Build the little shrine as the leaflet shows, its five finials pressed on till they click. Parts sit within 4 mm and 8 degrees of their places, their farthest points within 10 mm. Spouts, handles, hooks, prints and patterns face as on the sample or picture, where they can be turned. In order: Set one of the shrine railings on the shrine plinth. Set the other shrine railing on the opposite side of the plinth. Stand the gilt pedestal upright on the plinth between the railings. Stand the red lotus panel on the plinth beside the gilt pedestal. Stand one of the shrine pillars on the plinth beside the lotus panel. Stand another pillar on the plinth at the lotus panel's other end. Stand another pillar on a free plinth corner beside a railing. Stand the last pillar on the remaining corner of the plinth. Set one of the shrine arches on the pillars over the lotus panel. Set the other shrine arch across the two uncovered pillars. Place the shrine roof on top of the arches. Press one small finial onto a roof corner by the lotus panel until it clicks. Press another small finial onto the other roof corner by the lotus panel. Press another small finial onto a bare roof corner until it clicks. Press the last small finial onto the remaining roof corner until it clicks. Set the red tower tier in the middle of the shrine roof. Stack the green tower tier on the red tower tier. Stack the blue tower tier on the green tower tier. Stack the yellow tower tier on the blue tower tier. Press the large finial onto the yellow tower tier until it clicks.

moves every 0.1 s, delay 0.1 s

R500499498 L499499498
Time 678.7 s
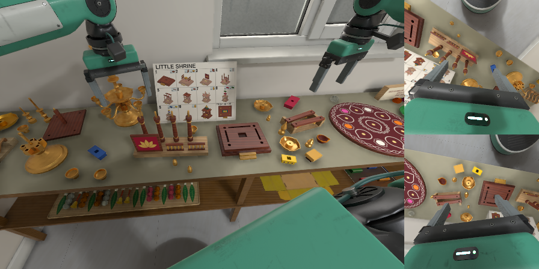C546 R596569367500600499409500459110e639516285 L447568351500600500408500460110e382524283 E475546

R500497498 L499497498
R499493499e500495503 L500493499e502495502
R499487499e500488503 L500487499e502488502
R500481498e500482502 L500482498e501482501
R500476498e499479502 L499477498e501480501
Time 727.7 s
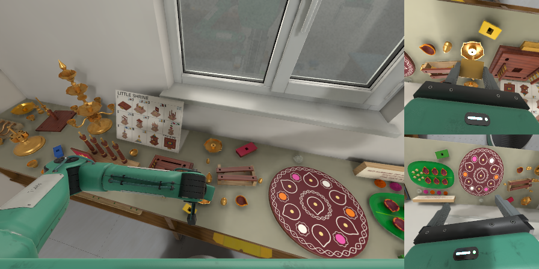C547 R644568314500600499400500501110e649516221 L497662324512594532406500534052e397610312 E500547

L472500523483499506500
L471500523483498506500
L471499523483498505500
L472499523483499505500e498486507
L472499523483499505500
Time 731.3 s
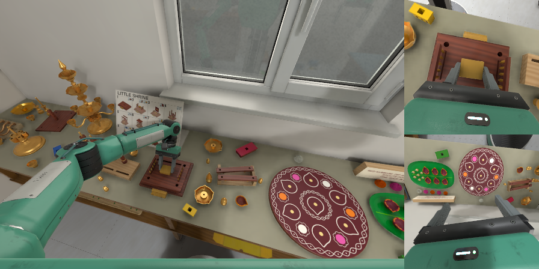C547 R644568314500600499400500501110e649516220 L455682358486582445404501527052e407604320 E500547

L499507499
L499505499
hold
hold
L499502499
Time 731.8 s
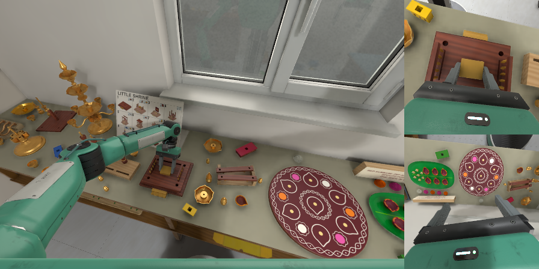C547 R644568314500600499400500501110e649516221 L454684359485582445404501527052e409605321 E500547

L499500499501500499514
hold
hold
hold
hold
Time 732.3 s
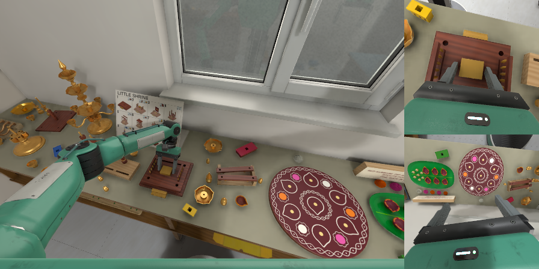C547 R644568314500600499400500501110e649516220 L454684358485582445404501527066e408604320 E500547

hold
L500490498
L498479498500500500460
L492469496501497499460
L484465492502494499465
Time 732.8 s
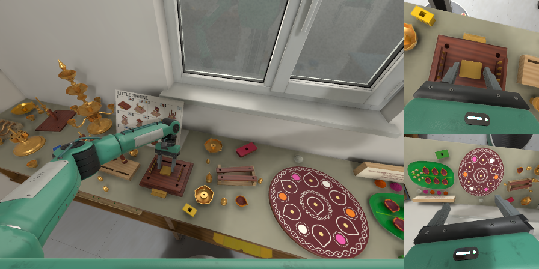C547 R644568314500600499400500501110e649516220 L454678358486582445404501526049e406603320 E500547

L472470487504489499500e453485486
L463479482506485499500
L458487481506483499500
L457491480506483499500
L457492481506483500500
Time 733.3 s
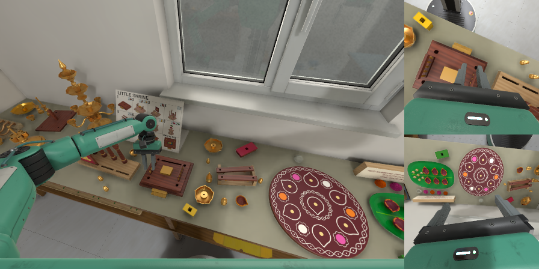C547 R644568314500600499400500501110e649516220 L437666351500588452400501502025e380596310 E500547

L458493481506483501500
L458492481507484501500
L457493481507484502500
L456492485506483502500e468481463
L457493489505483502500e473480466
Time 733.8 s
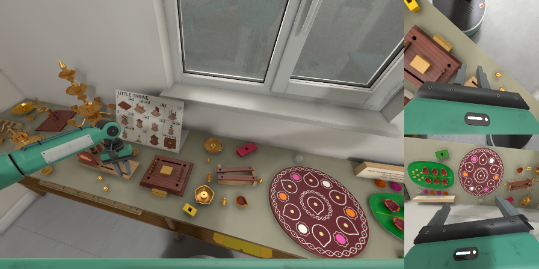C547 R644568314500600499400500501110e649516221 L414662341511593466404501471025e356590288 E500547

L458492496506484503500
L460493503506484503500
L460492512506483503500
L460492519505483504500
L461492526505484505500
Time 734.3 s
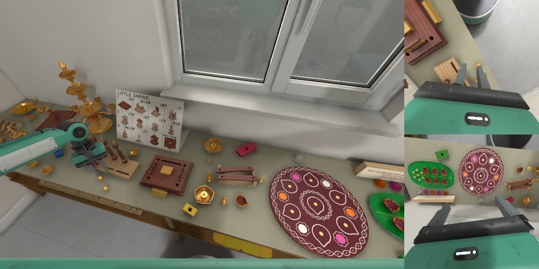C547 R644568314500600499400500501110e649516221 L391658344515597480418501442025e345581273 E500547

L461493529505484505500
L461492530505483505500
L461492530505483505500
L461492530505483506500
L462492530504483506500e506497514
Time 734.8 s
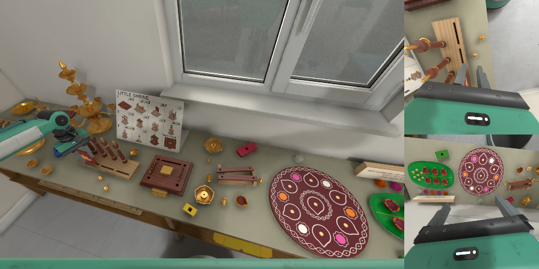C547 R644568314500600499400500501110e649516221 L370654360511599493440501420025e345579274 E500547

L462491530503484506500
L462492529503484507500
L470494523503487506500
L478495516502491504500
L488497507501495502500
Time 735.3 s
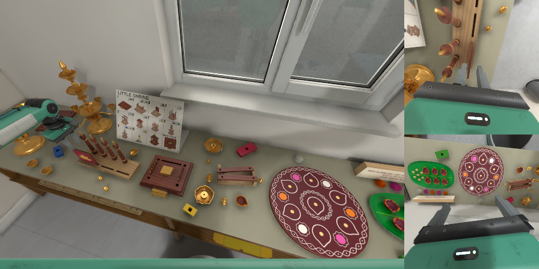C547 R644568314500600499400500501110e649516221 L352651375501600500465500406025e349579282 E500547

hold
hold
hold
hold
hold
L501499500
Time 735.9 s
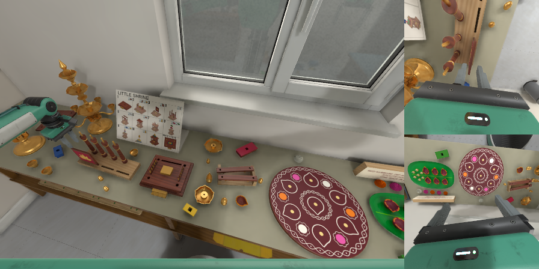C547 R644568314500600499400500501110e649516221 L350650377500600500468500405025e350579284 E500547

L502499500
hold
hold
hold
L499510498
L499521498500500501500
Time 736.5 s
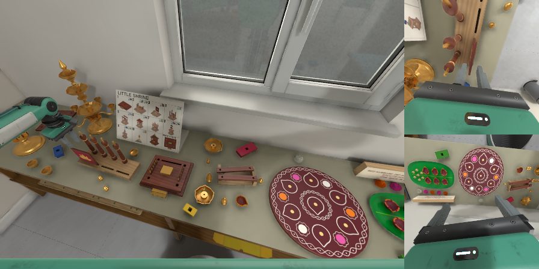C547 R644568314500600499400500501110e649516221 L350650377500600500468500405025e350579284 E500547

L499528498
L499530499500501500500
L499524499
L500513499
L500504499
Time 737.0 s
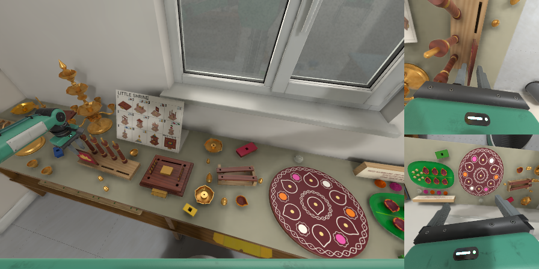C547 R644568314500600499400500501110e649516221 L350664377500600500467500406025e353585286 E500547

hold
hold
L500499499500500500475
hold
hold
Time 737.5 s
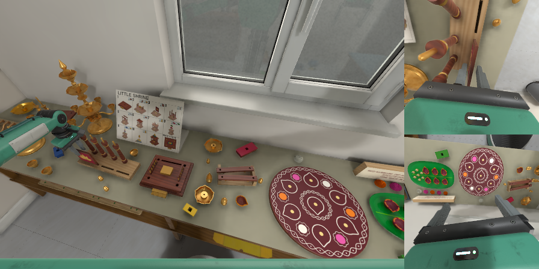C547 R644568314500600499400500501110e649516221 L350666377500600500467500406012e353586286 E500547

hold
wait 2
L500494499
L500488499
L500481499
L501475499e496488499
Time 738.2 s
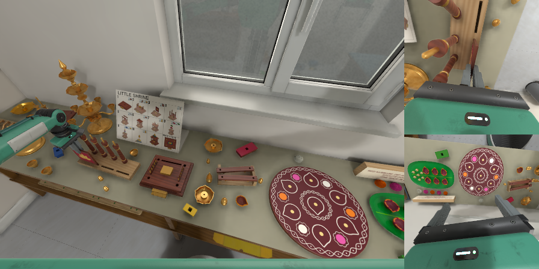C547 R644568314500600499400500501110e649516220 L350663377500600500467500406006e352585286 E500547

L501464498
L504456498
L514454495
L526458492500499500500
L538471488
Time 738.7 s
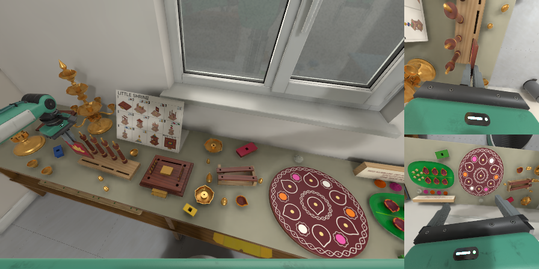C547 R644568314500600499400500501110e649516221 L353644376500600500467500406006e349577282 E500547

L547484485
L551496483499499500500e499498499
L553501484
L554503484
L554503484500499499500
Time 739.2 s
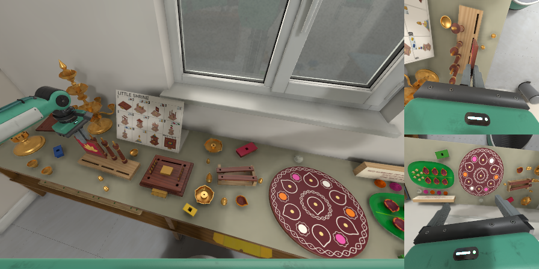C547 R644568314500600499400500501110e649516221 L377636368499600500468500405006e346575280 E500547

L554502487
L554502491500499500500
L554503496e516508524
L554503501e520507529
L554502506500499500500
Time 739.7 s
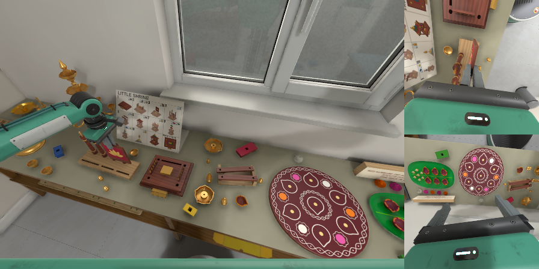C547 R644568314500600499400500501110e649516221 L407639362499600500470500405006e351579287 E500547

L554502509
L553502511500499499500
L552502512
L552504513501499500500e536508532
L551508512
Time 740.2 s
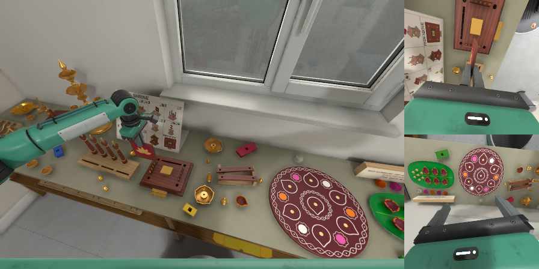C547 R644568314500600499400500501110e649516220 L436640367499600499471499404006e367585304 E500547

L546517511
L538528509
L523530505
L509526501
L501515499
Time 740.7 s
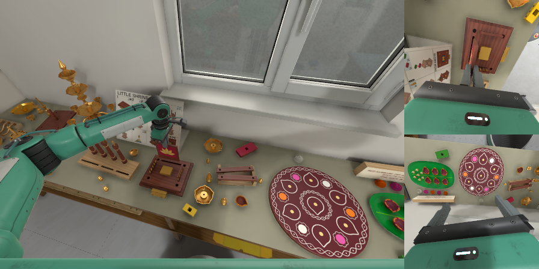C547 R644568314500600499400500501110e649516220 L458651372499600500472499404006e384592315 E500547

hold
L499499499500499500500
hold
hold
hold
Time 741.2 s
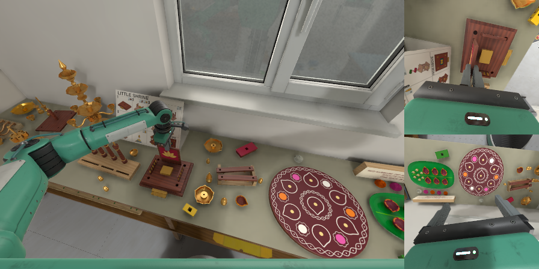C547 R644568314500600499400500501110e649516220 L459655373499600500473500404006e386595315 E500547

L498498499
L497498499
L497498499
L498498499
hold
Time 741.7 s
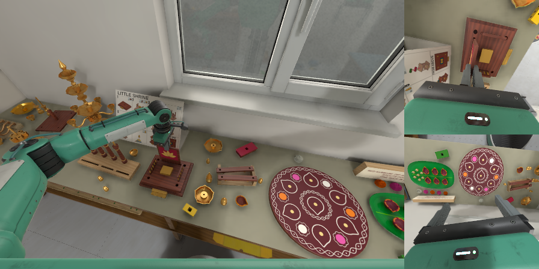C547 R644568314500600499400500501110e649516220 L458655373499600500473500404006e385594315 E500547

hold
L499500499
L500505499
L500510498500501500500e503502501
L500510499e503501501
L499506500
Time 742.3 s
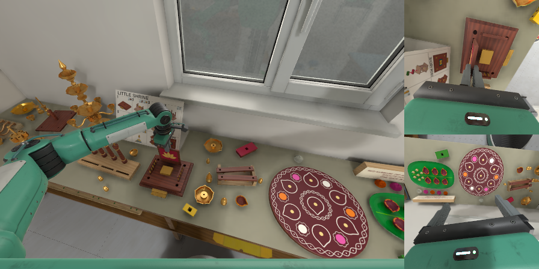C547 R644568314500600499400500501110e649516220 L459658372499600500472499404006e386595315 E500547

L499504499
L499504498
hold
hold
hold
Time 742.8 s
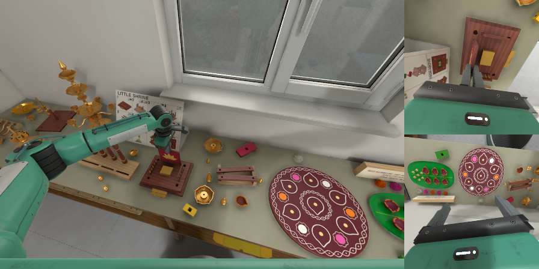C547 R644569314500600499400500501110e649516220 L459661373499600500472500404006e386596314 E500547

hold
L499499499
hold
L500500499
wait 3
L498501499500500499500
L498504499
L498507498500500499500
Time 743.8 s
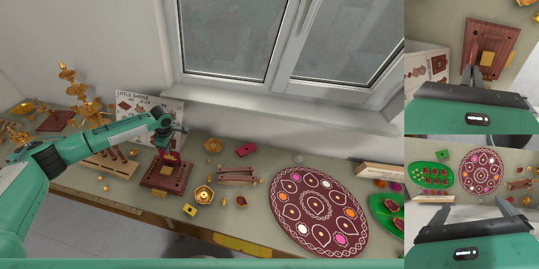C547 R644568314500600499400500501110e649516220 L459661373500600500472500404006e386596314 E500547

L499508498
L499506499
hold
hold
L499503499
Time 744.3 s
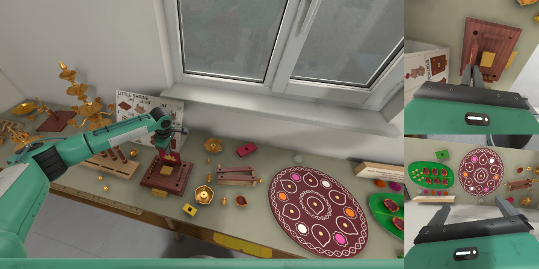C547 R644569314500600499400500501110e649516221 L459663373500600500472500404006e386597314 E500547

L499501498500500500514
hold
L499500498
hold
hold
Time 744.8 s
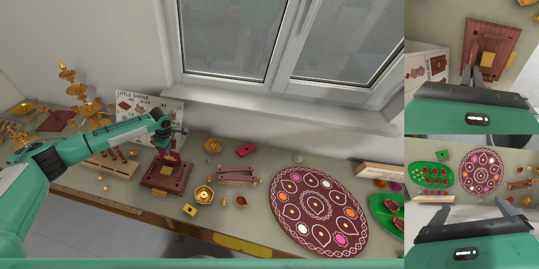C547 R644568314500600499400500501110e649516221 L459663373500600500472500404010e386597314 E500547

hold
hold
hold
L499496500
L499491500
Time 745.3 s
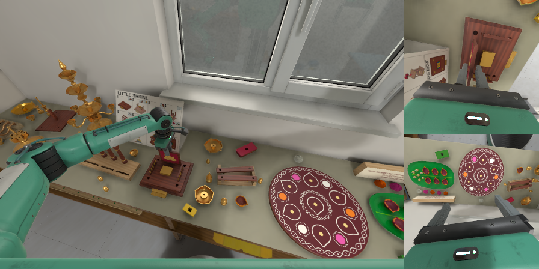C547 R644568314500600499400500501110e649516220 L459663372500600500472500404020e386597314 E500547

L499486499
L496484500500501500523
L481486507500506501500
L463489515501512503500
L452490520502516503500e483483496
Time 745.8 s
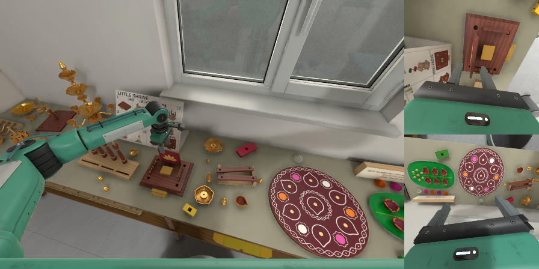C547 R644569314500600499400500501110e649516220 L453656375498600500466500406043e384594314 E500547

L448490521502518503500e483482496
L447489522502518504500e484484495
L448490522502518504500e487488495
L449489522503519504500e487488494
L448489521503519503500e486488492
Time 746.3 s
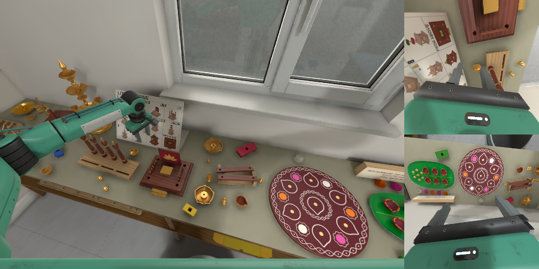C547 R644568314500600499400500501110e649516220 L426651388493600506437500422043e374586311 E500547

L446489517503518503500e484489489
L445489513504518503500e483490488
L445489508504519503500e480491483
L445489503504519503500e479491481
L445489499504519502500e478491478
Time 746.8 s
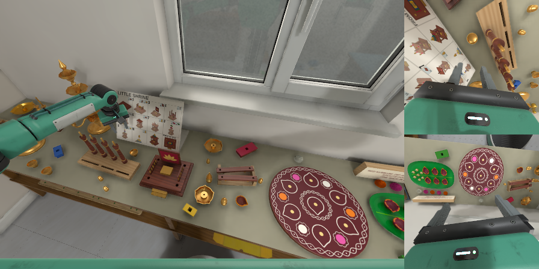C547 R644568314500600499400500501110e649516220 L397645396491598515414500449043e365579304 E500547

L445489496504518502500
L445489494504518502500
L446490494504518501500
L446490494505518501500
L448489494505518501500
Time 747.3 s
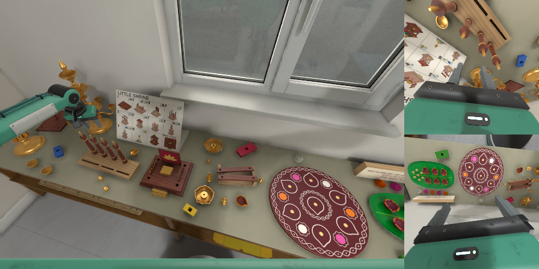C547 R644568314500600499400500501110e649516221 L367640395495597525402500481043e353576291 E500547

L458491494503515500500
L470494496502510500500e495494492
L485496498502505500500e498497499
L495497499501502501500e500500500
Le501500502
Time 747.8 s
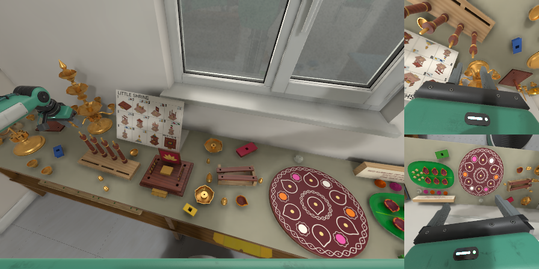C547 R644568314500600499400500501110e649516221 L351637393501595531400501501043e348573283 E500547

hold
hold
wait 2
L501499499
hold
L501499500
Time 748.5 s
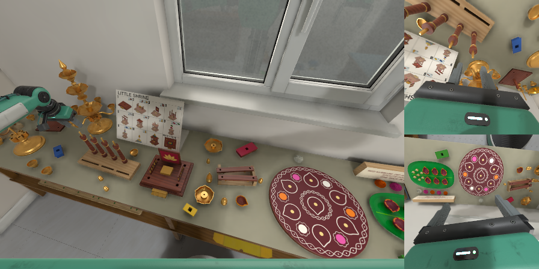C547 R644568314500600499400500501110e649516221 L351637393500595531400500501043e348573283 E500547

hold
hold
hold
L500509499500500499500
L499519499
L499527499
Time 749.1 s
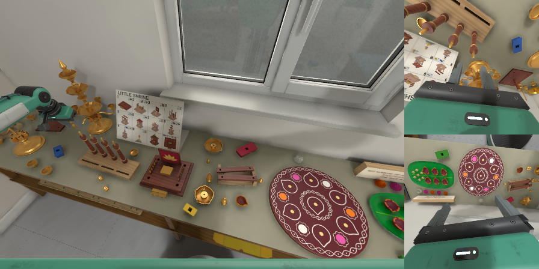C547 R644568314500600499400500501110e649516221 L351638394501595531400500501043e348574284 E500547

L499529499
L500531499
L500530499
L500522499
L499512498
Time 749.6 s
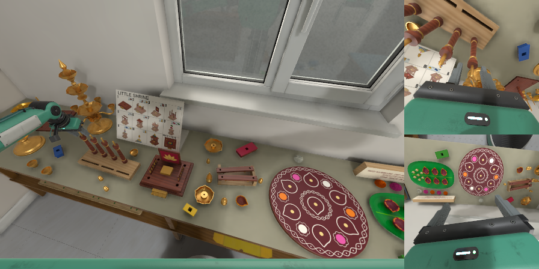C547 R644568314500600499400500501110e649516221 L351654394501595531400501501043e351580285 E500547

L500504499
hold
hold
L500499499500500500460
L500499499500500500460
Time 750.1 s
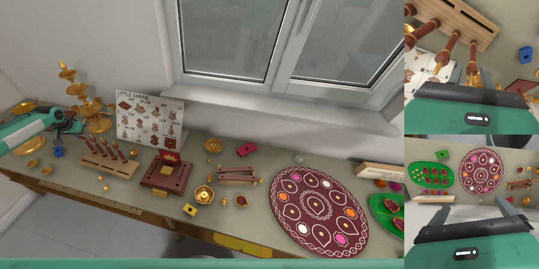C547 R644568314500600499400500501110e649516221 L351658394501595531400501501043e352582286 E500547

L500499499500500500467
hold
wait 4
L500494499
L500488499
L500481499
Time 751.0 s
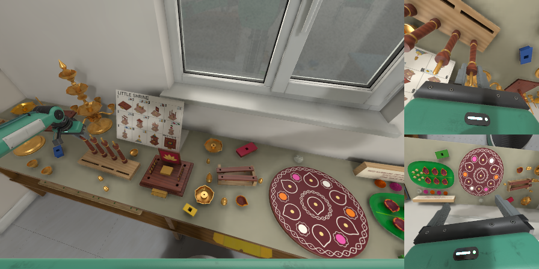C547 R644568314500600499400500501110e649516221 L351657394501595530400501501024e351581286 E500547

L501475499
L501465499e495484497
L502458500
L510455505500501500500
L520459510500503500500
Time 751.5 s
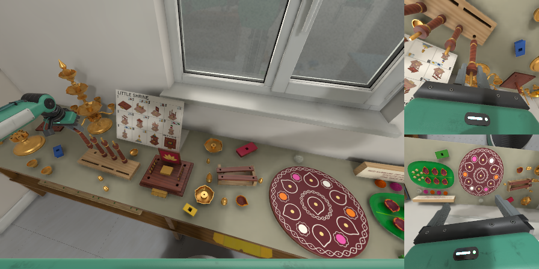C547 R644568314500600499400500501110e649516221 L351642394501595531400500501024e349575284 E500547

L532470517500505500500
L541483522500506500500
L545494525500507500500
L545499525500507500500e523501531
L545502525500507500500e525501530
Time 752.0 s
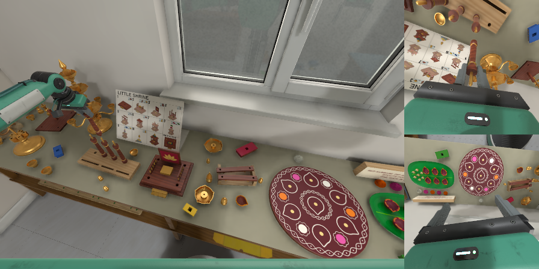C547 R644568314500600499400500501110e649516221 L369629404504595530401500511024e355573294 E500547

L545502523500508500500
L547502518500508500500
L549502511501508500500
L549502498501508499500
L548502486500508499500e504503503
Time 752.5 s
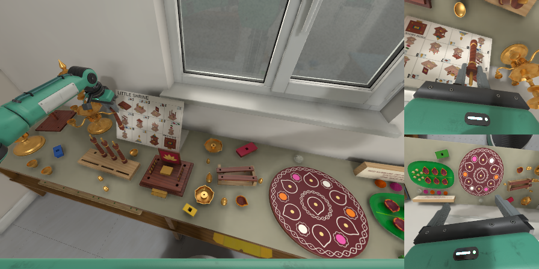C547 R644568314500600499400500501110e649516220 L394630414508595529403500525024e367574307 E500547

L544502475500508500500e497501497
L541502468500508500500e493501493
L538503464499508499500
L537503464499507499500
L536505464500507500500
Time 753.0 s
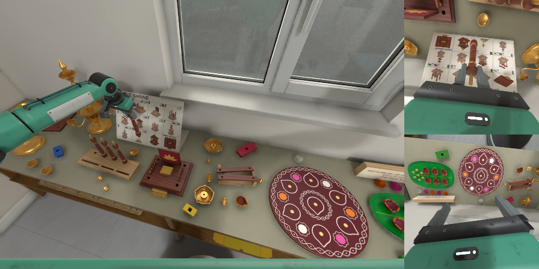C547 R644568314500600499400500501110e649516220 L418632401512595528408500539024e364576305 E500547

L536509464500507500500
L532520468499506499500
L526529474499505499500
L515530484500503500500e504511501
L506525493500502500500e504507502
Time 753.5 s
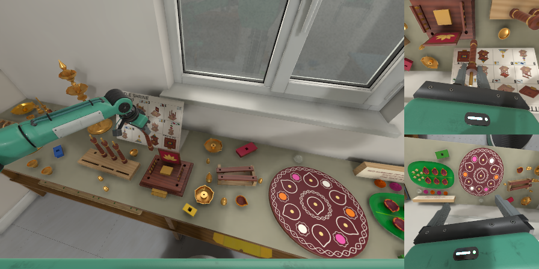C547 R644568314500600499400500501110e649516221 L436641384516595526413501550024e363581302 E500547

L501514497
hold
hold
hold
hold
